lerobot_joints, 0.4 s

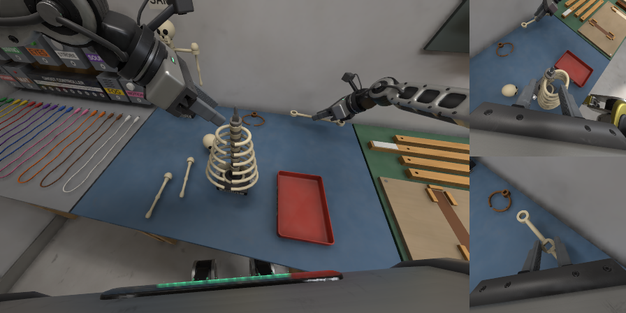R joints 81 59 -101 67 -57 38 -47, 597 -369 74, 52 38 -77, 60 -80 0, 26. L joints 113 46 -98 124 -74 49 3, 374 19 280, 17 -61 -77, -96 -27 0, 45. Torso joints 406. Base. Head -4 53. Camera 114 -5 471, 60 -4 -80, -7 -100 0
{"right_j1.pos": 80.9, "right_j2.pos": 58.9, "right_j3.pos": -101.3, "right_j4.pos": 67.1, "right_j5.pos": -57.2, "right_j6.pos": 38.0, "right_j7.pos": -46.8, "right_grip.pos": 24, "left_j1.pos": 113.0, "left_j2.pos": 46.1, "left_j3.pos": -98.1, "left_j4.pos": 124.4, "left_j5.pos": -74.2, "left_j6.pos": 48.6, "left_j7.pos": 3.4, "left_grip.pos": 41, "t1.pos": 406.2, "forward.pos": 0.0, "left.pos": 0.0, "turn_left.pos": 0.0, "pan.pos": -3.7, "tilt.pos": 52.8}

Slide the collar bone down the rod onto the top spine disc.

{"right_j1.pos": 96.8, "right_j2.pos": 65.5, "right_j3.pos": -111.6, "right_j4.pos": 93.2, "right_j5.pos": -74.8, "right_j6.pos": 36.0, "right_j7.pos": -19.6, "right_grip.pos": 0, "left_j1.pos": 114.5, "left_j2.pos": 45.9, "left_j3.pos": -104.4, "left_j4.pos": 124.6, "left_j5.pos": -83.2, "left_j6.pos": 52.5, "left_j7.pos": 17.3, "left_grip.pos": 41, "t1.pos": 408.0, "forward.pos": 0.0, "left.pos": 0.0, "turn_left.pos": 0.0, "pan.pos": -3.7, "tilt.pos": 52.7}
